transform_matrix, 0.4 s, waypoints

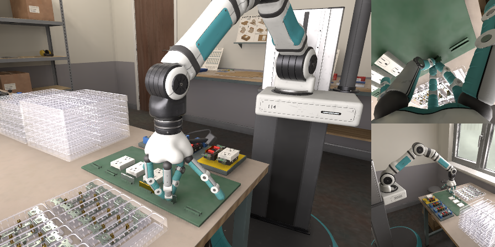R 644 -194 780, 0 0 -100, 99 -17 0, 4, tips 0 -6 146, 112 -37 129, 7 10 147, -7 10 147, -112 -37 129. Base. Camera 1071 61 1103, -85 -43 -30, -45 89 0
matrix: 0.167 0.986 0.000 0.644 0.986 -0.167 0.003 -0.194 0.003 0.000 -1.000 0.780; gripper: 0.004; thumb: 0.000 -0.006 0.146; index: 0.112 -0.037 0.129; middle: 0.007 0.010 0.147; ring: -0.007 0.010 0.147; little: -0.112 -0.037 0.129
base: 0.000 0.000 0.000

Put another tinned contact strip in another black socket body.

matrix: -0.084 0.996 0.000 0.600 0.996 0.084 0.002 -0.203 0.002 0.000 -1.000 0.825; gripper: 0.000; thumb: 0.000 -0.002 0.144; index: 0.111 -0.036 0.130; middle: 0.005 0.007 0.145; ring: -0.005 0.007 0.145
